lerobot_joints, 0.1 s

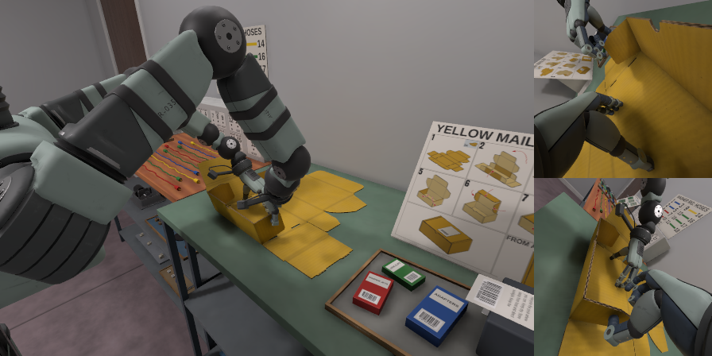R joints 129 -5 -9 109 -48 9 -51, 497 -72 915, 10 14 -98, 53 83 17, 31, tips 12 9 91, 13 69 92, 5 37 63, -8 34 55. L joints 111 9 18 78 -21 -25 -74, 556 57 861, 5 -3 -100, -18 98 -4, 81, tips 12 14 102, 17 -89 104, 3 -91 105, -10 -90 102. Torso joints 725. Base. Camera 79 -575 1317, 58 70 -41, 75 -66 -6
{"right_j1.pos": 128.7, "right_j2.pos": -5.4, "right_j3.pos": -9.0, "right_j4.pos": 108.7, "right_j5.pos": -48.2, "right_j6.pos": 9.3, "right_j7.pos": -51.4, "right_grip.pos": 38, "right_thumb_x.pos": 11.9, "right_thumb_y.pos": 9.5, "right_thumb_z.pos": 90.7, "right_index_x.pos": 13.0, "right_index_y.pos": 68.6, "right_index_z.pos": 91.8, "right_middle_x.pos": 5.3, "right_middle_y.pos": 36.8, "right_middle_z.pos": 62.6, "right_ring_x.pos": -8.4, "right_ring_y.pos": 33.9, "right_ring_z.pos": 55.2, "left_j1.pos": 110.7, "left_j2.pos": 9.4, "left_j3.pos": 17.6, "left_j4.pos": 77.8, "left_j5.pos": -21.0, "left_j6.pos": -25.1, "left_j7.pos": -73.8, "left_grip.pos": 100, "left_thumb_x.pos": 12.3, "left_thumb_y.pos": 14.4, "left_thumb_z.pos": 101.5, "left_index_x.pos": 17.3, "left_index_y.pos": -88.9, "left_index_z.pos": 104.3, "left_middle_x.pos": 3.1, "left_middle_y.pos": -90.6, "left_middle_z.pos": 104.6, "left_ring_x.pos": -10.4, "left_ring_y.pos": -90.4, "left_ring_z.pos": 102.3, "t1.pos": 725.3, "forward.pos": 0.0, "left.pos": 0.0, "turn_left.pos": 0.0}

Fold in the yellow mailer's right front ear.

{"right_j1.pos": 126.5, "right_j2.pos": -6.6, "right_j3.pos": -7.5, "right_j4.pos": 103.0, "right_j5.pos": -50.9, "right_j6.pos": 2.4, "right_j7.pos": -53.8, "right_grip.pos": 36, "right_thumb_x.pos": 12.8, "right_thumb_y.pos": 10.2, "right_thumb_z.pos": 89.9, "right_index_x.pos": 13.0, "right_index_y.pos": 68.8, "right_index_z.pos": 91.8, "right_middle_x.pos": 4.5, "right_middle_y.pos": 36.8, "right_middle_z.pos": 62.2, "right_ring_x.pos": -8.4, "right_ring_y.pos": 33.9, "right_ring_z.pos": 55.1, "left_j1.pos": 107.6, "left_j2.pos": 9.6, "left_j3.pos": 17.6, "left_j4.pos": 75.7, "left_j5.pos": -21.6, "left_j6.pos": -25.6, "left_j7.pos": -74.5, "left_grip.pos": 95, "left_thumb_x.pos": 9.3, "left_thumb_y.pos": 3.3, "left_thumb_z.pos": 103.3, "left_index_x.pos": 17.3, "left_index_y.pos": -88.8, "left_index_z.pos": 104.4, "left_middle_x.pos": 4.1, "left_middle_y.pos": -81.5, "left_middle_z.pos": 106.4, "left_ring_x.pos": -10.4, "left_ring_y.pos": -90.6, "left_ring_z.pos": 102.3, "t1.pos": 724.1, "forward.pos": 0.0, "left.pos": 0.1, "turn_left.pos": 0.0}
